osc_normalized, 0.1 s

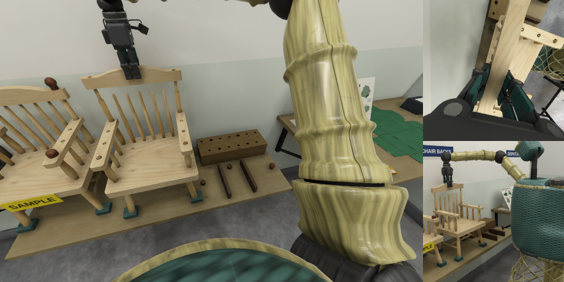R 789 -15 563, -1 0 -100, -99 17 1, 25. Base. Head -24 43. Camera 126 -34 779, 67 -29 -68, -40 -92 0

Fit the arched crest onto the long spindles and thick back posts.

[0.000, 0.002, -0.042, 0.000, 0.000, 0.000, 0.97, 0.000, 0.000, 0.000, 0.000, 0.000]
